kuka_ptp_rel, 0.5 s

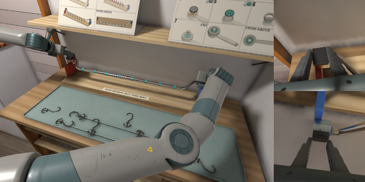R joints 83 52 -67 45 -82 44 153, 906 -604 166, 84 15 -52, -17 99 0, 39. L joints 106 42 -106 112 -134 75 -90, 763 239 162, 78 14 -60, 17 -99 0, 39. Torso joints 615. Base. Camera 134 -552 599, 71 32 -63, 44 -90 3

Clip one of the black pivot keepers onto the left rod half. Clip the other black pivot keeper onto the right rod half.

R: PTP_REL {A1 -0.03, A2 -0.44, A3 -0.36, A4 -0.69, A5 -0.39, A6 0.56, A7 -0.18}
R: GRIP(28.7)
L: PTP_REL {A1 -0.56, A2 -0.06, A3 -0.05, A4 -0.47, A5 0.39, A6 -0.40, A7 -0.27}
L: GRIP(28.8)
